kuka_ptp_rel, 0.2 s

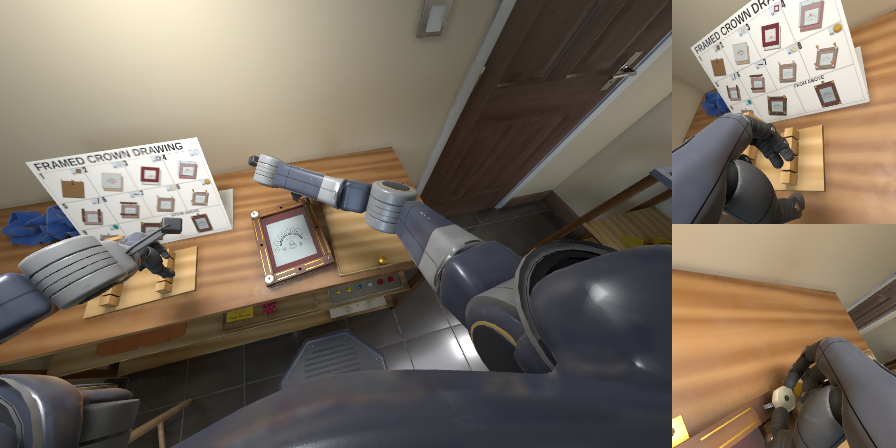R joints -9 63 -70 43 21 -89 100, 619 -22 867, 1 0 -100, 67 -74 1, 11, tips 17 28 106, 18 64 108, 6 44 66, -10 42 59, -21 41 53. L joints 83 95 -102 135 47 -76 91, 373 311 1001, 0 0 -100, -87 -50 0, 35, tips 15 -22 124, 24 -71 125, 7 -72 125, -10 -40 66, -21 -39 60. Torso joints 620. Base. Head -13 57. Camera 102 -14 1467, 52 -12 -84, -22 -97 0

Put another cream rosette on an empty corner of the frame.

R: PTP_REL {A1 -0.46, A2 -0.28, A3 -0.93, A4 -1.75, A5 1.01, A6 1.53, A7 0.22}
R: GRIP(7.8)
